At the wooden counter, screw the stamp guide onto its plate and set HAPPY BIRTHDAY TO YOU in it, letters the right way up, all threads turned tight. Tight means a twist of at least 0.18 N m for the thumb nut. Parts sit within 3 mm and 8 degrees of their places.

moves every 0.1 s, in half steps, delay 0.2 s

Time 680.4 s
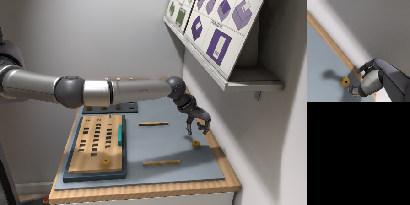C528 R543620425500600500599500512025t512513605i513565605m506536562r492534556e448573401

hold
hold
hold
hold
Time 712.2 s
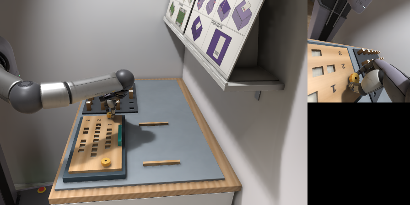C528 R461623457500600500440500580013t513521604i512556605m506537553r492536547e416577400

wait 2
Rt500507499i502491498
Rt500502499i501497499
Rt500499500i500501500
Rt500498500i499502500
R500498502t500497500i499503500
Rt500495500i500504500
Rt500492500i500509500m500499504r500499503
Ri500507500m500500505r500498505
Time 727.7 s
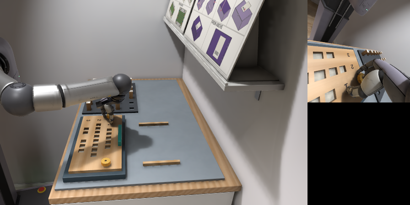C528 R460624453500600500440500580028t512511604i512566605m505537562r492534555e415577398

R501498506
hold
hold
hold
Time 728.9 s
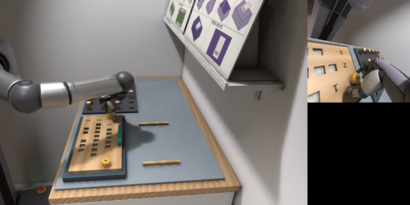C528 R461624457500600500447500585025t513513604i512565605m505537562r492534555e415576398

Rt500507499i501494500m500500499r500500499
Rt500501500i500499500m501500500r500501500
Rt500505500i500495500m500500499r500500499
R498498502t500497501i500502501m500500501r500500501
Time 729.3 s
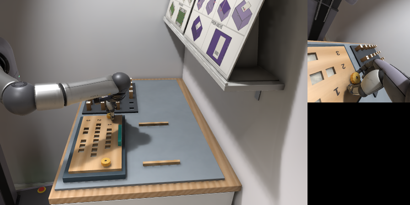C528 R461624457500600500454500589018t513519604i513561605m505537561r492534555e414576396

Rt500501500i500499500
R498498502500502500500t500504500i500501500
hold
R498498502t500504500
Ri500498500
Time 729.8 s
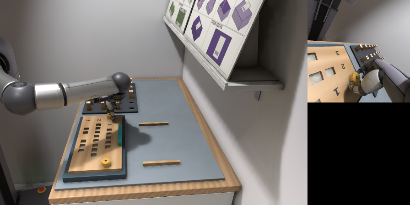C528 R461624457500600500454500589015t513521604i513561605m505536562r492534555e414576396

Rt501514496i502486497m500500499r500500499
R498498502500502500500t503527489i504473490m500500497r500500497
R496498501500516500500t505538480i506464481
R496498501500534500500m500500497
R494496501500550500500i503465481m500500497r500500498
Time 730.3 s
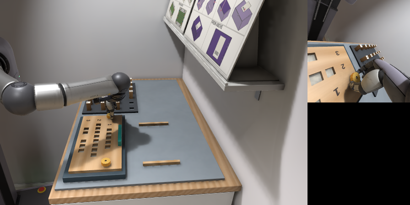C528 R461624457500600500457500590010t512524604i516557605m505537560r492534553e413576396

R495496503500556498500r500500498
R497496504500558500500t508536480m500500497r500500498
R497496504500558500500
R499496504500558500500t510537480i505465482m500500498r500500498
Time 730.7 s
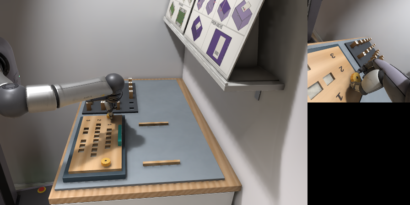C528 R461624456500600500482500598010t509525604i514557605m505537557r492534551e408576390

R499496504500560500500m500500498
R499496504500560500500
R499496504500558500500t510537480m500501498r500501498
R499498504500558498500
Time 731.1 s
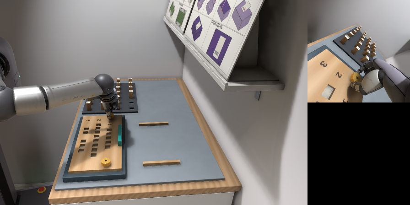C528 R461624457500600500521500598010t511524604i514557605m505537554r492534549e403575386

R499498504500558498500
R499496504500560500500
R499496504500560500500t509538479i506466482r500501499
R500498502500560500500
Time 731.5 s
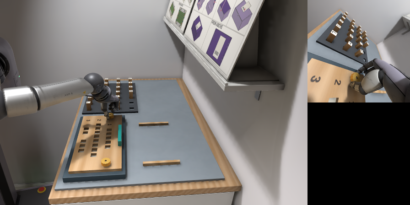C528 R461624457500600500549500587010t511524604i514557605m505538553r492535547e399575383

R500496502500560500500
R502496502500560500500
R502498502500558500500
R502496502500548498500
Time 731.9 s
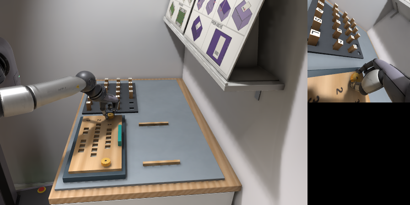C528 R460624457500600500578501562010t508524604i514557605m505538553r492536547e398575382

R502496500500536498500t515537479
R500500502500498500500
hold
hold
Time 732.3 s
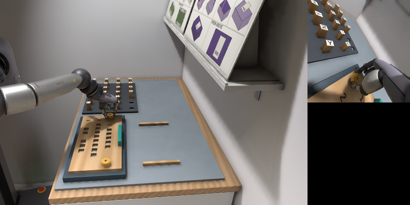C528 R460624457500600500589500545010t506525604i514556605m505538553r492536547e399574383

Rt516538478
hold
hold
R500498502500508500500
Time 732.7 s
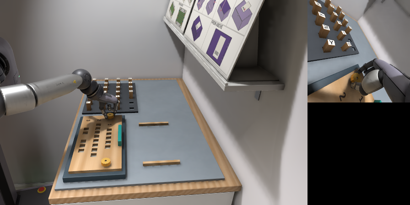C528 R460624457500600500586500551010t508524604i514556605m505538553r492536547e399574383

R502498502500518500500
R502496500500528500500t517538478i506467483
R502496500498530500500
R502496500498524500500
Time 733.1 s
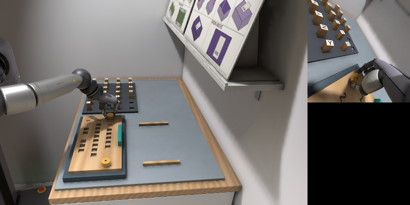C528 R460624457500600500591500542010t509524604i514556605m505538553r492536547e399574383

hold
R500496502500508500500
R500496502
hold
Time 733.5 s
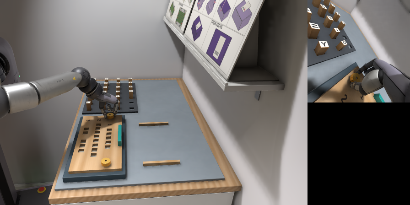C528 R461624457500600500594500535011t510524604i513556605m505538553r492536547e400574384

hold
R500496502500498500500t511526490i503479492
R500496500500494500500t502505499i500496499
R500496500500492500500t500499500i500501500
R500496500500490500500t500498500i500502500
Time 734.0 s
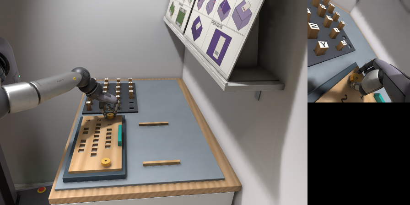C528 R461624457500600500593500536012t509523604i513557605m505538553r492536547e400574384

Rt501498499i500503500
Rt501493499i500506500m500500501r500499501
Rt503490500i500509501m500499505r500499504
Rt503493500i500506500m500498506r500498505
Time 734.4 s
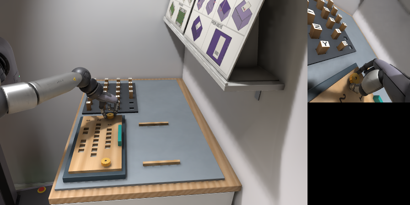C528 R461624457500600500591500541018t510519604i513561605m505538553r492535547e399574383

Ri500501500m500499506r500498505
Rt501500500m500500505r500500505
R498490502t501506500i500495500m500501504r500500504
R500474502
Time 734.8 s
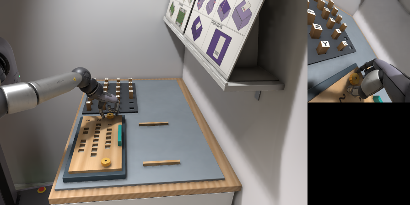C528 R461624457500600500591500541026t512512604i513566605m505536560r492533553e399574383

R499462504i500496500
R497462507t500500501i500499500
R493470525500502500500t500509499i501490499m500500499r500500499
R487482548498506500500t500501500i500498500m499500500r500501500
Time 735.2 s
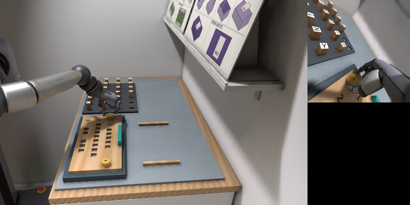C528 R461620457500600500591500540019t513518604i513561605m505537562r492533555e399573384

R481492578498508500500t500509498i500492498m500500499
R474498605500512500500t500498501i499504501m500500501r500500501e569482562
R468500622500512500500e580482581
R465500630500514500500
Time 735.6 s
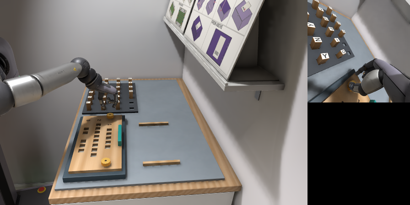C528 R459617466500600499593501537010t513523603i513555604m505537562r492534555e407570390

R464500632500514500500i500501500
R464500632500514500500
R464498632500514500500e562486632
R464498632500514498500
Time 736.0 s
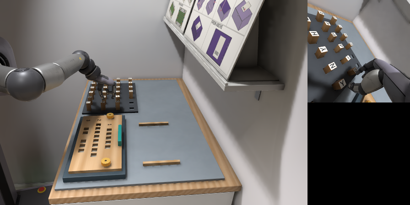C528 R453617490499600499596501529016t513520605i513559605m505537563r492534556e421566408

R465500628500514498500
R467502620502514500500
R470502600502512500500e514498609
R477506575e507506581
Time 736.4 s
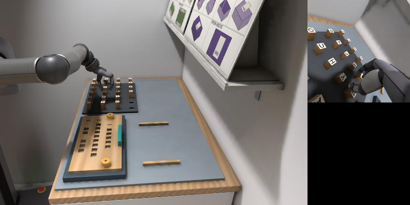C528 R448617509500600499598500521016t513520605i513559605m505537563r492534556e429564432

R485506546500504498500
hold
hold
R498500502500500500500
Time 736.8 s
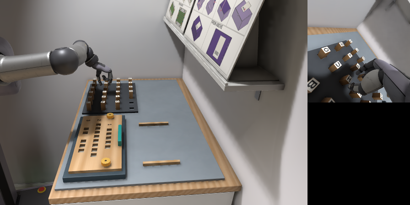C528 R444618522500600500599500517016t513520605i513559605m505537563r492534556e429565443

hold
hold
R498506500500498500500
R498514500500496500500
R498522500
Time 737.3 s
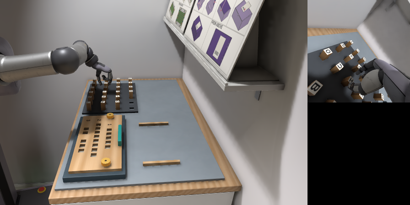C528 R444619522500600500599500517016t513520605i513559605m505537563r492534556e429565443

R498522500500496500500
R498522500500496500500
R498520500500496500500
R498516500500496500500
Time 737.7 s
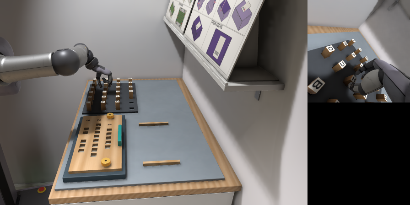C528 R444623522500600500598501520016t513520605i513559605m505537563r492534556e430566443

hold
hold
hold
hold
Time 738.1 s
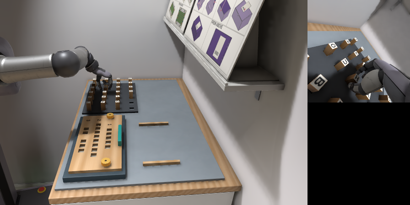C528 R444625522500600500598501521016t513520605i513559605m505537563r492534556e430567442

Rt500507500i500495500
hold
Ri500495500
Rt500506500i500495500
Rt499505500i500495500
Rt500502499i500498499
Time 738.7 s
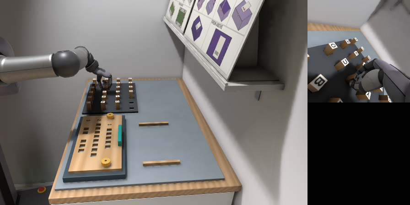C528 R444625522500600500598501521007t513526605i513554606m505537563r492534556e430567442

Rt500507497i501493497m500500499r500500499
R498496500t501512496i502488496m500500497r500500497
R498480500t501515495i502486496
R499460496500496500500m500500497e498490487
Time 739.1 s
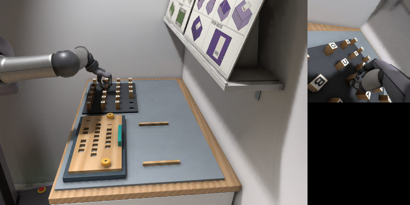C528 R444625522500600500598501521005t513527605i513553605m505537562r492534555e430567442

R501436484500484498500t502514495m500500497r500500498
R504424470500470500500i502487495r500500498
R509434453500452500500m500500497r500500498
R511456441500438500500
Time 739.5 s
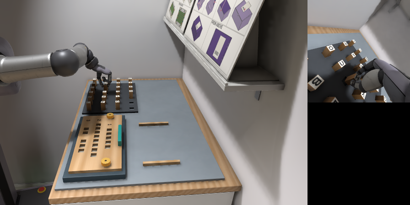C528 R445616519500600500596500528004t513528604i513552605m505537558r492534552e429564437

R515478432500430500500m500500497r500500498e475514379
R516490430502426500500e468524382
R516498428500426500500e464528393
R514498429500426500500m500500498r500501498e461524407
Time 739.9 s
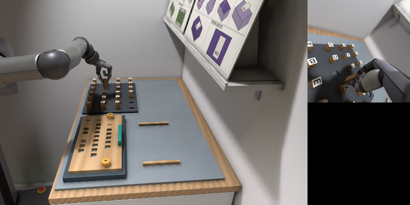C528 R447610510500600500581501558004t513528604i513552605m505537555r492534550e425564418

R514498429500426498500e461526419
R516498430500424500500e464530432
R516500428500424500500
R516500428500424500500m500501499r500501499
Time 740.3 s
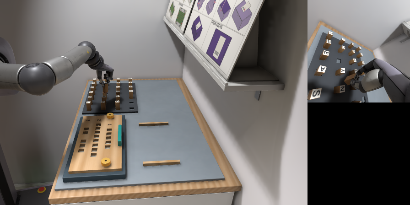C528 R450610496499600500544500590004t513528604i513552605m506537553r492535548e419569403

R516500430500424498500
R516498430500424498500
R514498429500424500500
R514498429500424500500
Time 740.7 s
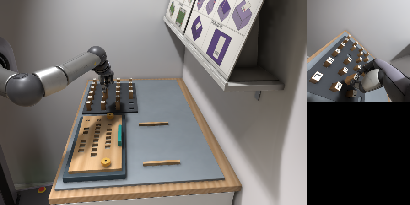C528 R452610485500600500507500600005t513528604i513552605m506538552r492536547e415572398

R514498429500422500500
R516498430500422500500e513512517
R516498430500424500500
R516500430500424500500
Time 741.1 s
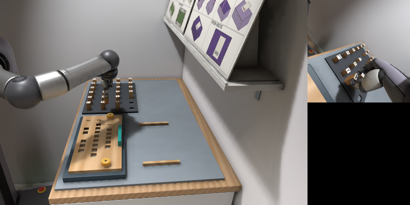C528 R455610471500600500457500590005t513528604i513552605m506538552r492536547e416573399

R516500430500424500500
R514498429500424500500
R514498429500426500500
R514498429498426498500e512478523
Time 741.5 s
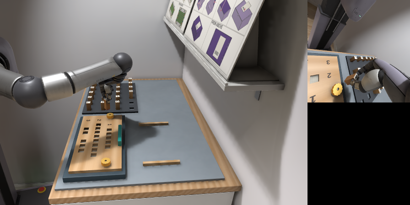C528 R458610458499600500422499563005t513528604i513552605m506538552r492536547e419574404

R516498430498424498500e508462522
R516500430498424498500e506438523
R513506433500428500500e502434523
R512512437500436500500e500442520
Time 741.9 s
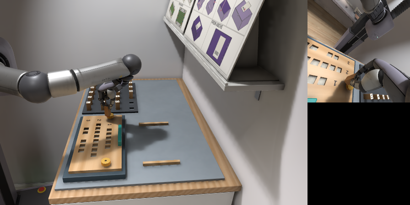C528 R461611446500600500403500523005t513528604i513552605m506538552r492536547e421568408

R509518451500450500500e499466514
R506522467498466500500e500486508
R501516484498482500500e501496504
R499508494
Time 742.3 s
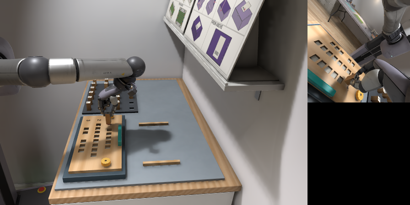C528 R463614437500600500400500491005t513528604i513552605m506538552r492536547e421561410

R498502500500498500500
hold
hold
R498498502
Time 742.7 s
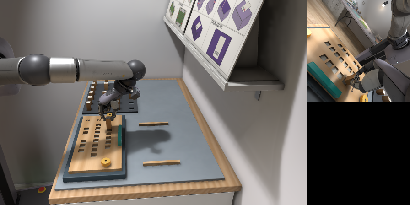C528 R464615436500600500401500488005t513528604i513552605m506538552r492536547e421561411

R498500502500498500500
R498504502502494502500
R498508502504492503500
R498510502
R500512502
R498512502
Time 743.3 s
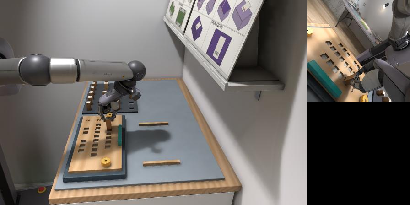C528 R463616436498600501401499485005t513528604i513552605m506538552r492536547e422562411

R498512502
R498512502
R498510502
hold
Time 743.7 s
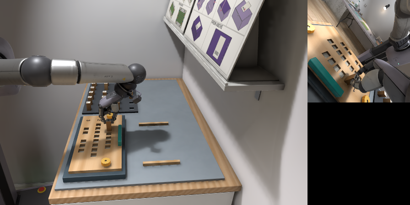C528 R463619436498600502401498484005t513528604i513552605m506538552r492536547e422563411

hold
hold
Rt501510497i502490497
Rt500503499i500496499
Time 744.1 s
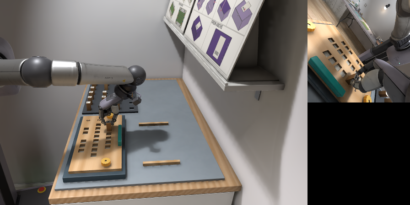C528 R463619436498600502401499484005t513528604i513552605m506538552r492536547e422563411

Rt500499500i500501500
Rt500498500i500502500
Rt500497500i500503500
Rt500496500i500504500
Rt500494500i500505500m500499504r500499504
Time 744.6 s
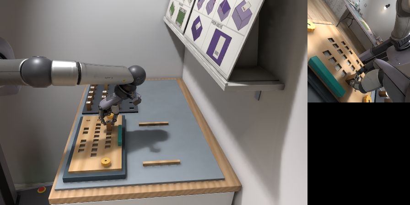C528 R463619436498600502401499484009t513525604i513555605m506538552r492536547e422563411

Rm500499505
Rm500500505r500499505
Rm500500505r500499505
Rm500500505
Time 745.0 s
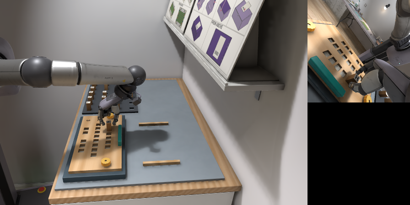C528 R463619436498600502401499484016t513520604i513559605m506537556r492535550e422563411

Rm500499504
R498496502m500500502r500500501
R498484502
R500470502
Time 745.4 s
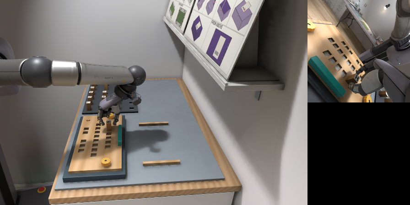C528 R463619436498600502401499484016t513519604i513560605m506537562r492534555e422563411

R500466502
R498472502500502500500
R498482502500508500500
R498492502500516500500
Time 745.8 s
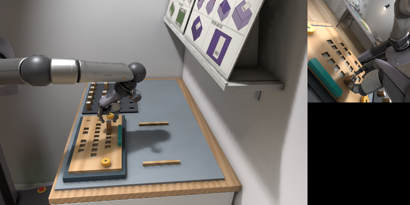C528 R464615436498600502401499484016t513519604i513560605m506537562r492534555e422561411

R498496502498528500500
R498498500498536502500
R498498500500542502500
R498498502500546500500
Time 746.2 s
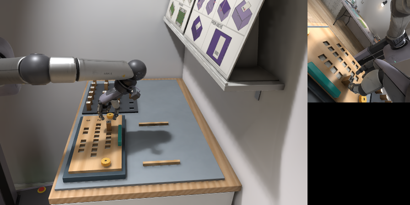C528 R463614436498600501400498498016t513519604i513560605m506537562r492534555e421561410

R497498506500546500500
R494498511500546500500
R490498520500546500500
R484498531498546500500
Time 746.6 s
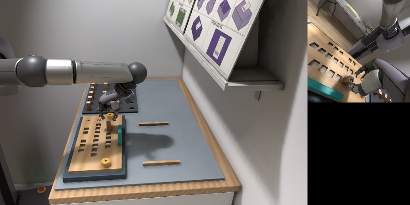C528 R463614436498600502403498525016t513519604i513560605m506537562r492534555e420562408

R477498544498546500500
R471498557500546500500
R466498571500546500500
R460498582500546500500
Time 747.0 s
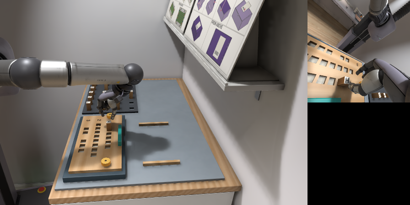C528 R460614443499600501414498550016t513519604i513560605m506537562r492534555e417561403

R456498591500546500500
R453498597500546500500
R450498600500546500500
R450498602500548500500e493490495
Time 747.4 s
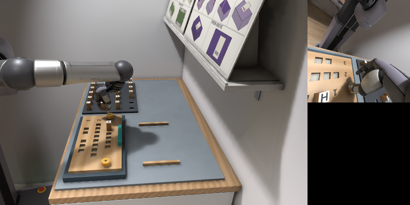C528 R454614455499600501428499570016t513519604i513560605m506537562r492534555e414559400

R450498602500548500500e496490499
R452496603500546500500
R452498601500546500500
R452498603500546500500
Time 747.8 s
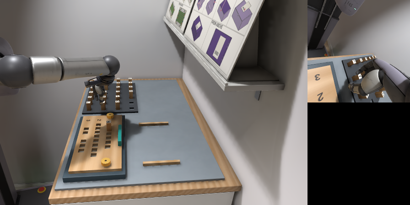C528 R445614475500600500453500588016t513519604i513560605m506537562r492534555e413557400

R450498600500546500500
R450498600500546500500
R453498597500544500500
R456500591500542500500
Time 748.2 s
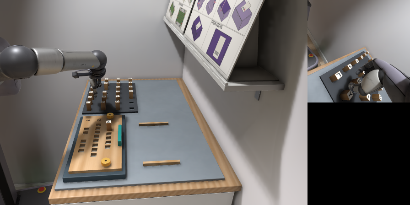C528 R437614492500600500479500598016t513519604i513560605m506537562r492534555e414550406

R466500573500534500500
R474500552502524500500e496454554
R484506530502514500500e498476532
R491516515e504494519
